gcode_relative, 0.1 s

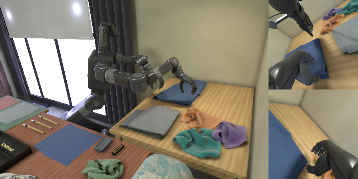R 620 -314 882, 0 0 -100, 93 -36 0, 47, tips 15 16 124, 21 78 125, 4 78 125, -13 78 122, -28 81 109. L 434 -172 873, 0 0 -100, -93 37 0, 40, tips 15 -19 125, 21 -74 125, 4 -74 125, -13 -75 122, -27 -77 109. Base. Camera 196 -1422 1413, 5 92 -40, 99 -9 -7

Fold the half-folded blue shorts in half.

T1 G91 G1 X0.0 Y0.0 Z0.0 A0.0 B0.0 C0.0 S47.1
T2 G91 G1 X-0.3 Y-0.9 Z0.7
M100 (base) 0.2 0.1 0.1
